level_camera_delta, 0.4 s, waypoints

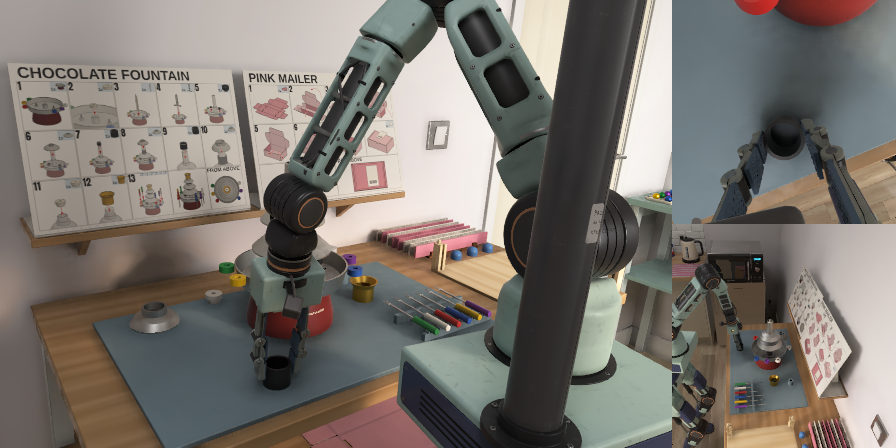R -69 470 775, -8 98 17, 90 0 43, 44. Base. Camera 1358, 1 29 96, 100 -5 0

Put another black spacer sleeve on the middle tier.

R500482501500500500491
